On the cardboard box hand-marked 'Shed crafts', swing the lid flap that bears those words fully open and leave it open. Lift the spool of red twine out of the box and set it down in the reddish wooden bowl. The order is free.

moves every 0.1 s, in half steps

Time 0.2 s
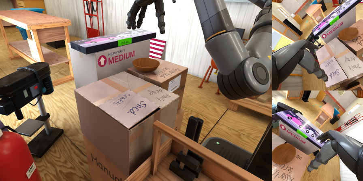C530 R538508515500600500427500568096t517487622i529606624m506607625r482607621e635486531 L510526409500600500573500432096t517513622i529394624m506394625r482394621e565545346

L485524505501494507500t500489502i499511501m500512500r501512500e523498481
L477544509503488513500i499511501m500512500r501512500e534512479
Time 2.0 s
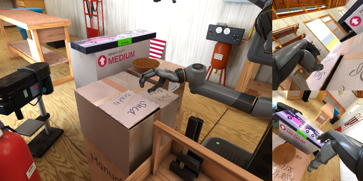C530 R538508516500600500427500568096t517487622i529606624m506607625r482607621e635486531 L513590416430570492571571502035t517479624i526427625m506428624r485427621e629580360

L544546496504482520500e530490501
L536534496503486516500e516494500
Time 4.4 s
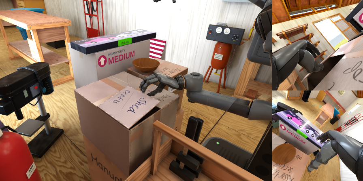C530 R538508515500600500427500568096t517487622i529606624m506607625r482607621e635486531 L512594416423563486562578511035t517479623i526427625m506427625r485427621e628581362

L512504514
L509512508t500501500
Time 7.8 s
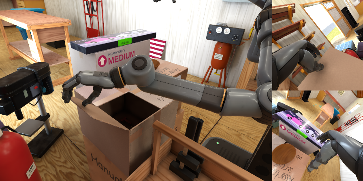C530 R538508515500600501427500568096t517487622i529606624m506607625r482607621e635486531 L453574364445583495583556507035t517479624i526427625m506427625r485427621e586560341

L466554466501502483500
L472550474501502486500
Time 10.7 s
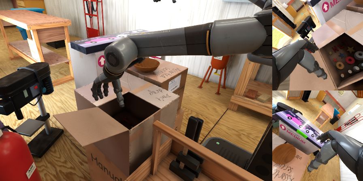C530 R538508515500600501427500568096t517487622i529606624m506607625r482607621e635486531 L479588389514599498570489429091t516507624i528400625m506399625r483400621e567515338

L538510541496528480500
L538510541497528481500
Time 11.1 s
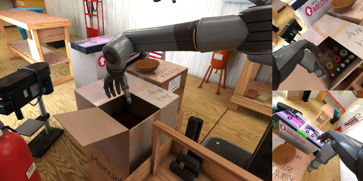C530 R538508515500600501427500568096t517487622i529606624m506607625r482607621e635486531 L488590398527596491550478416091t516507624i528400625m506399625r483400621e562515342

L535510538497526481500
L531510534497522484500
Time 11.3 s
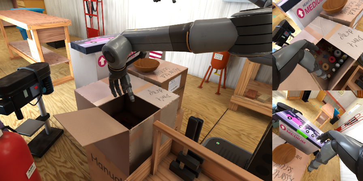C530 R538508515500600501427500568096t517487622i529606624m506607625r482607621e635486531 L492591402532594486539474412091t516507624i528400625m506399625r483400621e559518345

L524508525498516488500
L514504517499510493500
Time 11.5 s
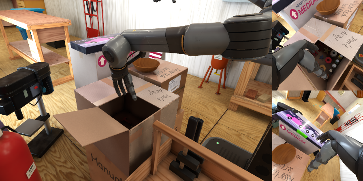C530 R538508515500600501427500568096t517487622i529606624m506607625r482607621e635486531 L495592405535592483532471410091t516507624i528400625m506399625r483400621e558520346

L506502508
L504500502502502499500
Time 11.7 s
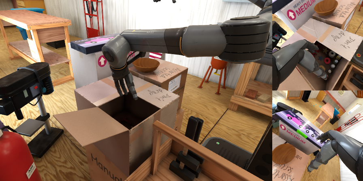C530 R538508515500600501427500568096t517487622i529606624m506607625r482607621e635486531 L496592406536592482530471409091t516507624i528400625m506399625r483400621e557521347

hold
L500500500500500500500
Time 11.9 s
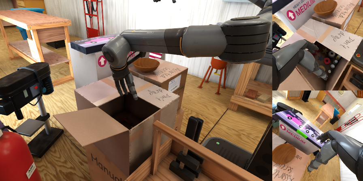C530 R538508515500600500427500568096t517487622i529606624m506607625r482607621e635486531 L496592406536591482529471409091t516507624i528400625m506399625r483400621e557522347

hold
hold
Le497488503
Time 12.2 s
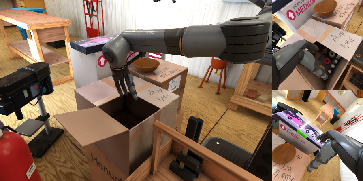C530 R538508515500600500427500568096t517487622i529606624m506607625r482607621e635486531 L496592406536591482529471409091t516507624i528400625m506399625r483400621e557522347

Le492470506
Le491456511
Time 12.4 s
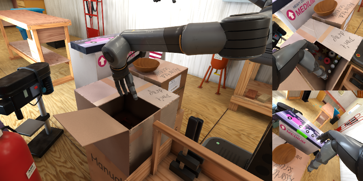C530 R538508515500600501427500568096t517487622i529606624m506607625r482607621e635486531 L496592406536591482529471409091t516507624i528400625m506399625r483400621e556519347

L500498500e490454513
Le490462513
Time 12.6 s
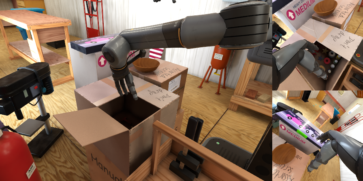C530 R538508515500600500427500568096t517487622i529606624m506607625r482607621e635486531 L496592406536591482529471409091t516507624i528400625m506399625r483400621e555513349

Le492470512
L500500500e495470512
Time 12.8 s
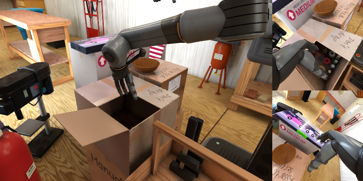C530 R538508515500600500427500568096t517487622i529606624m506607625r482607621e635486531 L496592406537591482529471409091t516507624i528400625m506399625r483400621e555510350

Le496474511
Le497482508
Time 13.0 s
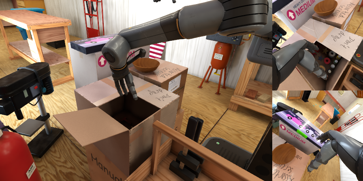C530 R538508515500600501427500568096t517487622i529606624m506607625r482607621e635486531 L496592406536591482529471409091t516507624i528400625m506399625r483400621e554507351

Le497484508
hold
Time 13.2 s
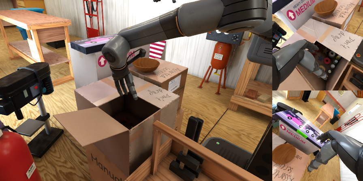C530 R538508515500600500427500568096t517487622i529606624m506607625r482607621e635486531 L496592406537591483530471409091t516507624i528400625m506399625r483400621e554505352

Le497486508
hold
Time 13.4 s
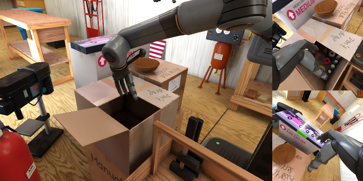C530 R538508515500600501427500568096t517487622i529606624m506607625r482607621e635486531 L496593406537591482529471409091t516507624i528400625m506399625r483400621e553504353

hold
hold
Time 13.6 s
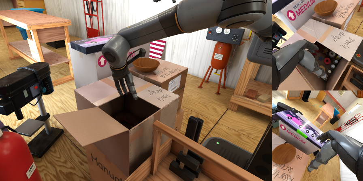C530 R538508515500600500427500568096t517487622i529606624m506607625r482607621e635486531 L496592406537591483529471409091t516507624i528400625m506399625r483400621e553504353

hold
L503516500498504501500i500499500
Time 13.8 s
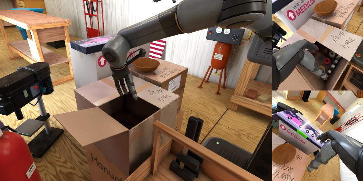C530 R538508515500600500427500568096t517487622i529606624m506607625r482607621e635486531 L496592406537591483530471409091t516507624i528400625m506399625r483400621e553504353

L506536500500506503500i500500499
L507558499500508503500i500501500e488516510
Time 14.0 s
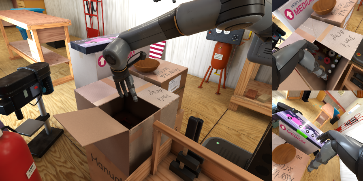C530 R538508515500600500427500568096t517487622i529606624m506607625r482607621e635486531 L497596406535592482528471408092t516507624i529399625m506399625r483400621e552505354

L509574498500512503500e485526513
L511582501501514504500e483540511
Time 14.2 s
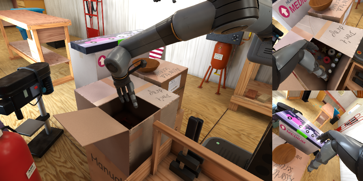C530 R538508515500600500427500568096t517487622i529606624m506607625r482607621e635486531 L497604406534592480524471407091t516507624i528400625m506399625r483400621e551508355

L514588498500514503500
L513586502498512504500
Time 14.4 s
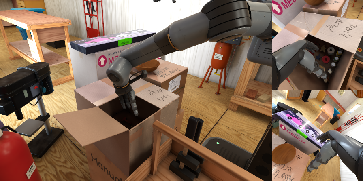C530 R538508515500600500427500568096t517487622i529606624m506607625r482607621e635486531 L499614406532592479519472406091t516507624i528400625m506399625r483400621e549513357

L510584505498510504500
L511580509500510503500
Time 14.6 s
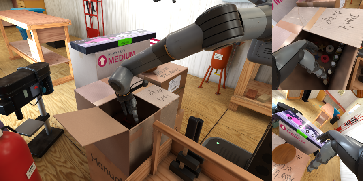C530 R538508515500600501427500568096t517487622i529606624m506607625r482607621e635486531 L500621406530593477517471406091t516507624i528400625m506399625r483400621e547519358

L509578513500508503500
L507576515498506504500
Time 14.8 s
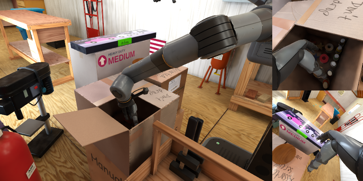C530 R538508515500600500427500568096t517487622i529606624m506607625r482607621e635486531 L501632408528593476513471405091t516507624i528400625m506399625r483400621e546525361

L507572518497504503500
L507568518497502503500
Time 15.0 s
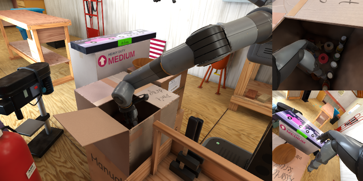C530 R538508515500600500427500568096t517487622i529606624m506607625r482607621e635486531 L501638409527593475512471405091t516507624i528400625m506399625r483400621e545531364

L507562518497502503500e495538531
L506548513
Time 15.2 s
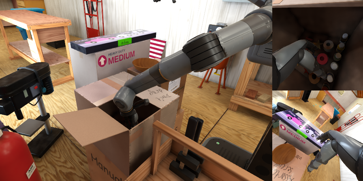C530 R538508515500600500427500568096t517487622i529606624m506607625r482607621e635486531 L502648411526593473511469406091t516507624i528400625m506399625r483400621e545536367

L503532510500502503500
L503518503
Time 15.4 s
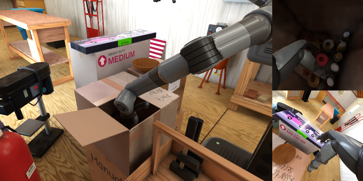C530 R538508515500600500427500568096t517487622i529606624m506607625r482607621e635486531 L502651412526593473511469406091t516507624i528400625m506399625r483400621e545539369

hold
L500500500
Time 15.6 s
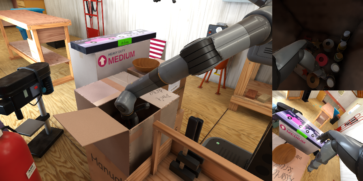C530 R538508515500600500427500568096t517487622i529606624m506607625r482607621e635486531 L502652413525593473511469405091t516507624i528400625m506399625r483400621e545539370

hold
hold
L503512503
